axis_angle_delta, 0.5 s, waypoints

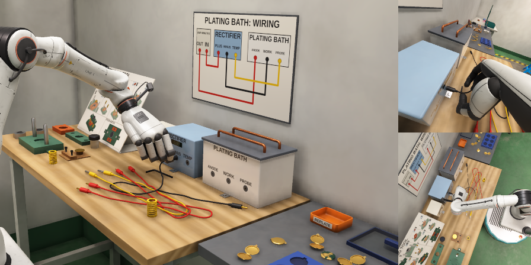R 660 91 846, 32 -2 -95, -6 -100 0, 12, tips 24 43 155, 25 91 156, 9 62 105, -14 57 94, -30 55 85. Base. Camera -134 -1063 1323, 61 75 -26, 78 -63 2

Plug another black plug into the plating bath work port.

position: 0.0 -6.6 3.6; rotation: 0.10 0.91 -0.40 11.1; gripper: 1.2; thumb: 0.0 0.0 0.0; index: 0.0 0.0 0.0; middle: 0.0 0.0 0.0; ring: 0.0 0.0 0.0; little: 0.0 0.0 0.0
base: 0.0 0.0 0.0
